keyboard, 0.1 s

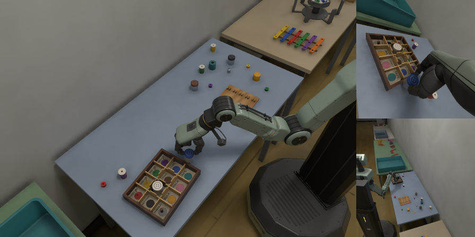R 7 930 600, 1 100 0, -100 1 1, 21, tips 20 27 148, 20 80 150, 8 54 76, -13 50 68. Base. Camera 1025, -3 77 64, 100 4 0

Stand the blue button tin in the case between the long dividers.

> a16 r1 s7 x15
